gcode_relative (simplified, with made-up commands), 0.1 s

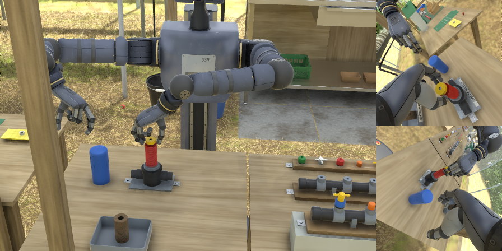R 490 -376 202, 28 -10 -95, 6 99 -9, 79, tips 15 -1 124, 23 94 125, 6 94 125, -10 40 66, -21 39 60. L 484 -137 165, 0 1 -100, 10 100 1, 37, tips 15 -21 125, 24 -72 125, 6 -73 126, -10 -40 66, -21 -39 59. Base. Camera 1762 42 930, -87 -4 -49, -5 100 0

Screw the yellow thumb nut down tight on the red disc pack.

T1 G91 G1 X0.0 Y0.0 Z0.0 A0.0 B0.0 C0.0 S79.1
T2 G91 G1 X0.2 Y0.3 Z0.1 A0.2 B0.0 C8.4 S36.7
